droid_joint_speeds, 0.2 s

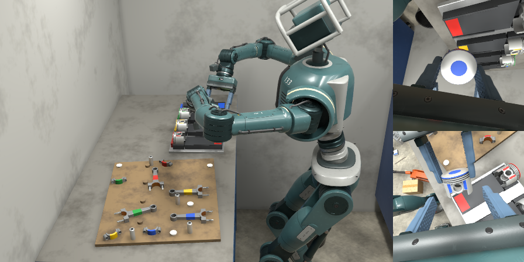R joints 84 49 -75 121 97 -61 -9, 403 -44 181, 11 63 -77, 98 -17 0, 80. L joints 101 41 -102 109 121 -49 127, 412 14 154, -8 -65 -76, 95 -28 14, 57. Torso joints 390. Base. Camera 16 1644 1025, 24 -84 -48, -97 -25 -4

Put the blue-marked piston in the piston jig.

[-0.09, -0.22, -0.12, -0.12, -0.18, 0.05, 0.04, 0.27, 0.00, 0.00, 0.00, 0.00, 0.00, 0.00, 0.00, 0.57, 0.000, 0.000, 0.000, 0.00]
